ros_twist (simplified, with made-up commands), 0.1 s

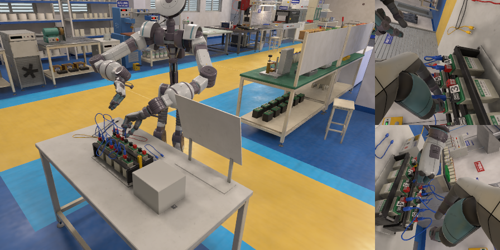R 778 -73 288, 58 -32 -75, 64 75 17, 9, tips 21 37 153, 23 79 155, 9 54 93. L 890 90 183, 66 -19 -73, 19 98 -8, 0, tips 21 -44 153, 24 -71 155, 9 -56 78. Base. Camera 2051 877 920, -85 -29 -44, -34 94 3

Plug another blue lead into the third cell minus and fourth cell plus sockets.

right_twist: {linear: {x: 0.000, y: 0.000, z: 0.000}, angular: {x: 0.00, y: 0.00, z: 0.00}}
right_gripper: {position: 0.009}
right_thumb: {thumb_x: 0.000, thumb_y: 0.000, thumb_z: 0.000}
right_index: {index_x: 0.000, index_y: 0.000, index_z: 0.000}
right_middle: {middle_x: 0.000, middle_y: 0.000, middle_z: 0.000}
left_twist: {linear: {x: -0.002, y: 0.009, z: -0.018}, angular: {x: 0.00, y: 0.00, z: 0.00}}
left_gripper: {position: 0.000}
left_thumb: {thumb_x: 0.016, thumb_y: -0.072, thumb_z: -0.023}
left_index: {index_x: 0.014, index_y: 0.079, index_z: -0.034}
left_middle: {middle_x: 0.000, middle_y: 0.000, middle_z: 0.011}
cmd_vel: {linear: {x: 0.000, y: 0.000}, angular: {z: 0.00}}
